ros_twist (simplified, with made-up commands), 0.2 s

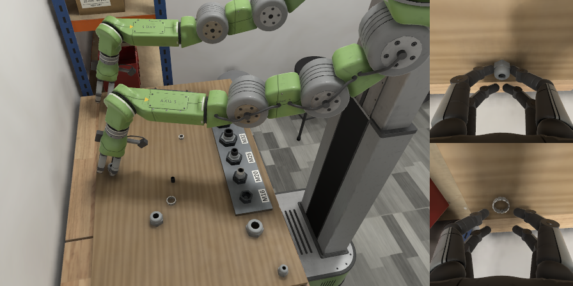R 737 -295 48, 29 -2 -96, 7 100 0, 42, tips 18 -28 146, 18 29 146, -18 29 146, -18 -28 146. L 725 26 34, 35 -3 -93, 9 100 0, 22, tips 18 20 146, 18 -19 146, -18 -11 143, -18 10 143. Base. Camera 547 740 832, -14 -68 -72, -98 19 1

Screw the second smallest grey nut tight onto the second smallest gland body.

right_twist: {linear: {x: 0.000, y: 0.000, z: 0.000}, angular: {x: 0.00, y: 0.00, z: 0.00}}
right_gripper: {position: 0.042}
right_thumb: {thumb_x: 0.000, thumb_y: 0.000, thumb_z: 0.000}
right_index: {index_x: 0.000, index_y: 0.000, index_z: 0.000}
right_middle: {middle_x: 0.000, middle_y: 0.000, middle_z: 0.000}
right_ring: {ring_x: 0.000, ring_y: 0.000, ring_z: 0.000}
left_twist: {linear: {x: 0.000, y: 0.000, z: 0.000}, angular: {x: 0.00, y: 0.00, z: 0.00}}
left_gripper: {position: 0.007}
left_thumb: {thumb_x: 0.000, thumb_y: -0.016, thumb_z: 0.000}
left_index: {index_x: 0.000, index_y: 0.007, index_z: 0.001}
left_middle: {middle_x: 0.000, middle_y: 0.006, middle_z: 0.001}
left_ring: {ring_x: 0.000, ring_y: -0.013, ring_z: -0.004}
cmd_vel: {linear: {x: 0.000, y: 0.000}, angular: {z: 0.00}}
